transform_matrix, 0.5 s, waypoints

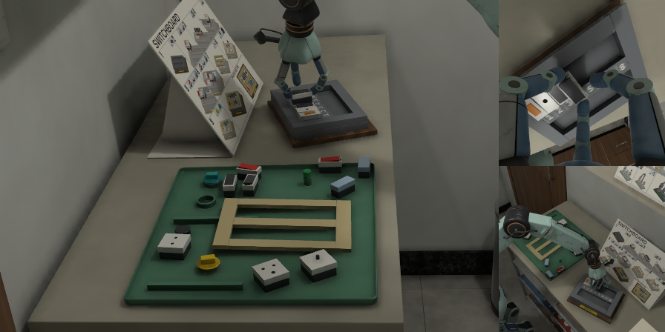R 451 -412 88, 8 -27 -96, -69 -71 14, 40, tips 0 -32 146, 18 10 143, -26 18 146. Base. Camera 293 1327 770, 15 -88 -45, -99 -12 -9
matrix: 0.716 -0.693 0.081 0.451 -0.654 -0.707 -0.270 -0.412 0.245 0.140 -0.959 0.088; gripper: 0.040; thumb: 0.000 -0.032 0.146; index: 0.018 0.010 0.143; middle: -0.026 0.018 0.146
base: 0.000 0.000 0.000

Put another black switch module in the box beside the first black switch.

matrix: 0.712 -0.699 0.071 0.451 -0.667 -0.705 -0.241 -0.413 0.219 0.124 -0.968 0.076; gripper: 0.025; thumb: 0.000 -0.023 0.143; middle: -0.019 0.006 0.142
